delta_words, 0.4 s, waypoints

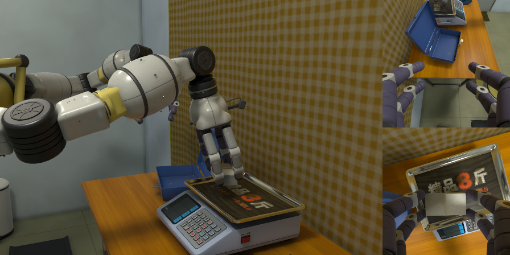R 98 386 1155, 25 97 5, 15 1 -99, 105, tips 30 -68 234, 29 63 235, -29 64 235, -29 -66 235. L -152 317 1693, 25 74 -62, -93 0 -38, 115, tips 29 70 235, 29 -70 235, -29 -71 235, -29 70 235. Camera 559, 0 22 98, 100 0 0

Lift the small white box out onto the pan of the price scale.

R right 36 down 28 near 35 tipnear 1 cw 1 tipright 1 close 15t500502500i500496500m500495499r500507500 L right 0 tipaway 0 open 1t500500500i500500500m500500500r500500501
